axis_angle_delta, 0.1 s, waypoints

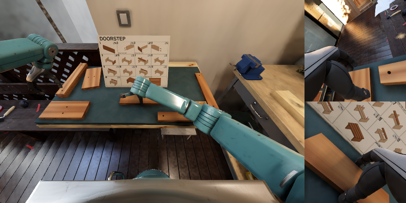R 531 59 38, 1 0 -100, 100 0 1, 80, tips 15 1 126, 21 92 127, 4 99 125. L 522 534 132, 0 0 -100, 49 -87 0, 64, tips 15 -7 124, 21 -86 125, 4 -86 125. Base. Head 0 52. Camera 134 0 509, 62 0 -78, 0 -100 0

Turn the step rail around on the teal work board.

right position: 0.0 0.0 0.6; rotation: 0.01 0.01 -1.00 0.5; gripper: 5.8; thumb: 0.0 0.9 0.0; index: 0.0 -0.5 0.0; middle: 0.0 -0.4 0.0
left position: 0.0 0.0 0.0; rotation: 0.72 -0.70 0.00 0.7; gripper: 6.4; thumb: 0.0 0.0 0.0; index: 0.0 -0.1 0.0; middle: 0.0 -0.1 0.0
base: -0.1 0.0 0.0
head: 0.6 -1.0
